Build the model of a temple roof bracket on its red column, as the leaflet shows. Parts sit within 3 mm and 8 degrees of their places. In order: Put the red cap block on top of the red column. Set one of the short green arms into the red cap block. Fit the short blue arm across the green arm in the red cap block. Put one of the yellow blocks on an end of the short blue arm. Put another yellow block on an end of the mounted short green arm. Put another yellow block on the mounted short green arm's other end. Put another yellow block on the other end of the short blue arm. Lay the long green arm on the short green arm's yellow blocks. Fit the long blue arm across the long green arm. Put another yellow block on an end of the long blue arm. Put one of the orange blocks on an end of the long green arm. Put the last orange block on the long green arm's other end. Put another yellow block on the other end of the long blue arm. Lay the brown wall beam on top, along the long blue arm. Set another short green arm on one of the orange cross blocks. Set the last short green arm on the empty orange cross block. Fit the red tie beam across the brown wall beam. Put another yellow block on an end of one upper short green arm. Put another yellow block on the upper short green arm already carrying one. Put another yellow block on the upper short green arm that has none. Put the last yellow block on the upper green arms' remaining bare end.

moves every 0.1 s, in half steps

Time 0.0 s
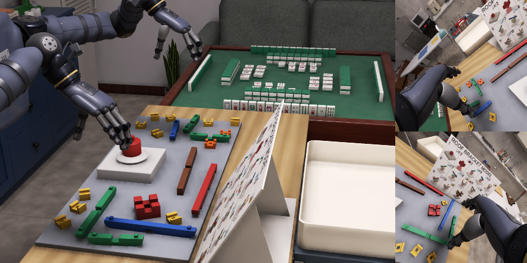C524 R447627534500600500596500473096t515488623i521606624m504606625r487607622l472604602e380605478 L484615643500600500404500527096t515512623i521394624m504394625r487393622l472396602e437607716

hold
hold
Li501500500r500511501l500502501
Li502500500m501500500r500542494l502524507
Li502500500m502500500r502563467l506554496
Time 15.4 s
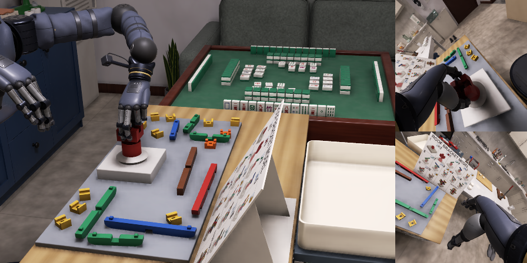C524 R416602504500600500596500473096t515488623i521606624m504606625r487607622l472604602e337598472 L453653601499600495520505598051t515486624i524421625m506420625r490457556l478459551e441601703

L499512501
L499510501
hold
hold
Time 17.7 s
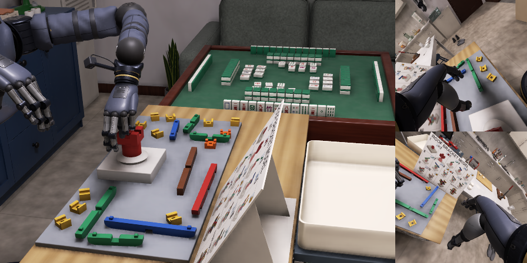C524 R416602504500600500596500473096t515488623i521606624m504606625r487607622l472604602e337598472 L449646568499600496516504599064t515493624i524414626m506414625r491460566l478461559e450594672

L487528402499496499500e505506405
L487532402499496499500e500512402
L488534403499496499500
L488534403499496499500
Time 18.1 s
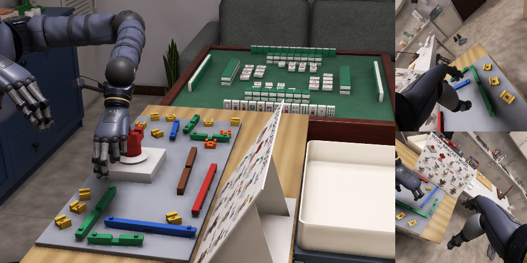C524 R415602504500600500596500473096t515488623i521606624m504606625r487607622l472604602e337598472 L446652546500600496514504599064t515493624i524414626m506414625r491460566l478461559e450596651

L487536404500496500500
L488540406500496500500
L488542406499496499500e466548410
Re497498500 L489544411499496499500e459568414
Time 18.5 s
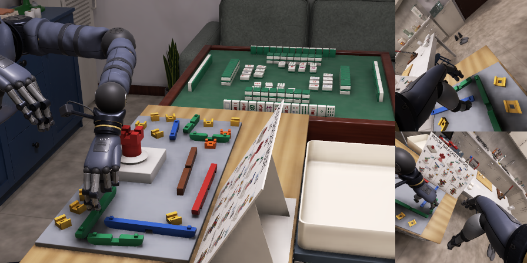C524 R416602504500600500596500473096t515488623i521606624m504606625r487607622l472604602e337597472 L443660525499600496511504599064t515493624i524414626m506414625r491460566l478461559e444604630

L491544432
L495540458499498499500
L502520480
hold
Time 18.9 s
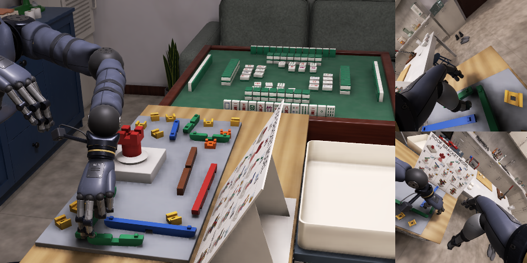C524 R416602504500600500596500473096t515488623i521606624m504606625r487607622l472604602e337598472 L442668515500600496509504599064t515493624i524414626m506414625r491460566l478461559e438613619

hold
hold
L501518499t500496500i500504500m500504500
L501536499t500495500m500505500
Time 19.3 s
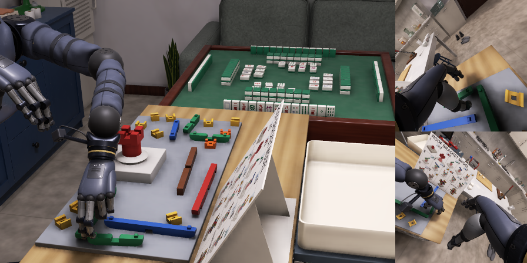C524 R415602504500600500596500473096t515488623i521606624m504606625r487607622l472604602e337598472 L442669515500600495509505599062t515492624i524414626m506415625r491460566l478461559e438614619

L499540499t500495500i500505500m500505500
L500530500t500496500i500505500m500505500
L501520501t500496500i500505500m500505500
L501510501t500496500i500505500m500505500
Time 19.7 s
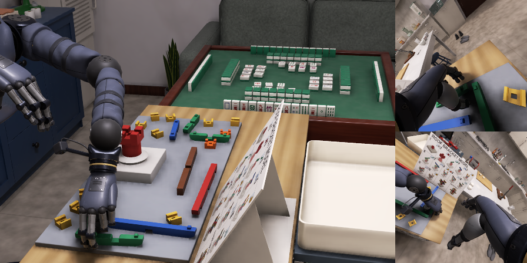C524 R415602504500600500596500473096t515488623i521606624m504606625r487607622l472604602e337598472 L442676515500600495509505599050t515486624i524421626m506422625r491460566l478461559e436618619

Lt500496500i500505500m500505500
Lt500496500i500505500m500505500
Lt500496500i500506500m500505500
Lt500496500i500506500m500505500
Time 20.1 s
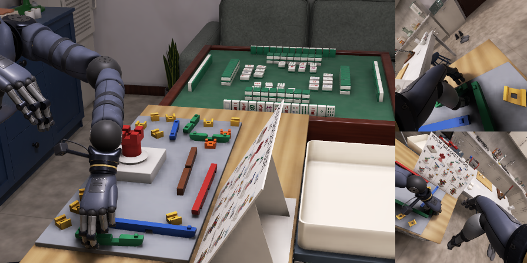C524 R415602504500600500596500473096t515488623i521606624m504606625r487607622l472604602e337598472 L442677515500600495509505599038t515482624i524428626m506428625r491460566l478461559e436618618

Lt500496500i500506500m500505500
Lt500496500i500506500m500505500
Lt500495500i500506500m500505500
Lt500495500i500506500m500505500
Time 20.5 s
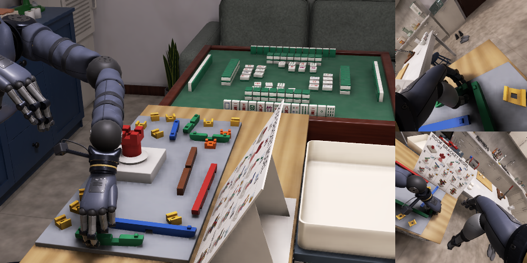C524 R415602504500600500596500473096t515488623i521606624m504606625r487607622l472604602e337598472 L442677515500600495509505599026t515477624i524435626m506434625r491460566l478461559e436618619

Lt500495500i500506500m500505500
Lt500495500i500506500m500505500
Lt500495500i500506500m500505500
Lt500495500i500506500m500506500
